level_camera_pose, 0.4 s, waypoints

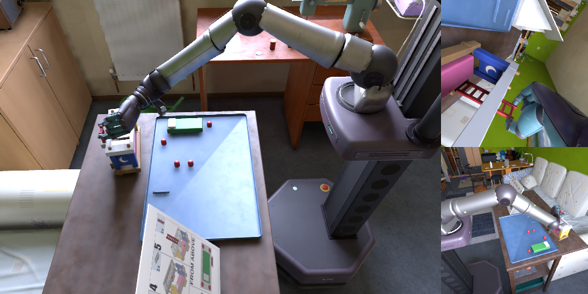R -363 707 646, -95 24 -22, 22 -1 -97, 18, tips 15 24 124, 15 70 126, 7 44 70, -10 41 62, -21 40 56. Base. Camera 872, -1 77 63, 100 1 0
R409677412405524478522499403018t500500500i500500500m500500500r500500500l500500500 B500500500

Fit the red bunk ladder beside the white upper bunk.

R409678411405524478522499403014t500502500i500497499m500500499
